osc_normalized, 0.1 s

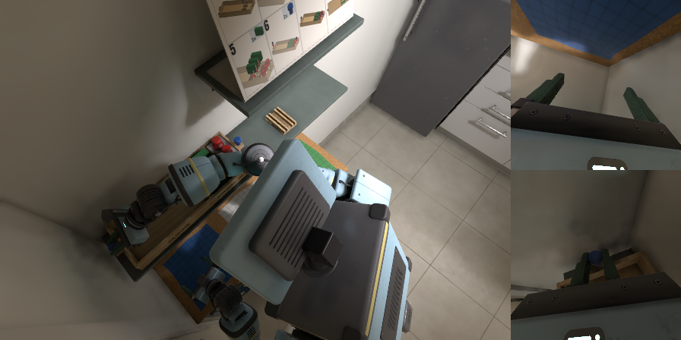R 682 164 1143, 48 68 -56, 82 -57 0, 23. L 502 140 856, 80 -17 -57, 20 98 -1, 110. Base. Camera 203 163 1978, 19 -40 -90, -93 -36 -4

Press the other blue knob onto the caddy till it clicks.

[0.002, 0.010, 0.000, 0.000, 0.000, 0.000, 1.00, 0.000, 0.000, 0.000, 0.000, 0.000, 0.000, -1.00, 0.000, 0.000, 0.000]
